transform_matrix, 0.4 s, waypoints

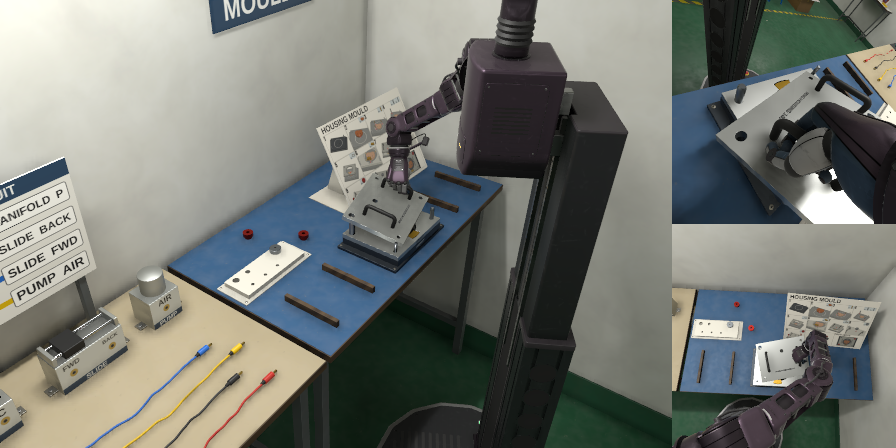R 216 -488 90, -15 -18 -97, 9 98 -19, 0, tips 26 38 98, 19 33 80, 5 33 55, -7 28 48, -14 20 55. Base. Camera 242 1108 1070, 10 -82 -57, -99 -11 0
matrix: -0.985 0.087 -0.148 0.216 0.113 0.978 -0.178 -0.488 0.129 -0.192 -0.973 0.090; gripper: 0.000; thumb: 0.026 0.038 0.098; index: 0.019 0.033 0.080; middle: 0.005 0.033 0.055; ring: -0.007 0.028 0.048; little: -0.014 0.020 0.055
base: 0.000 0.000 0.000

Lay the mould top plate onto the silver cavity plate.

matrix: -0.990 0.088 -0.108 0.218 0.104 0.983 -0.154 -0.489 0.093 -0.164 -0.982 0.087; thumb: 0.019 0.042 0.097; index: 0.019 0.029 0.077; middle: 0.005 0.033 0.053; ring: -0.007 0.028 0.046; little: -0.012 0.019 0.048
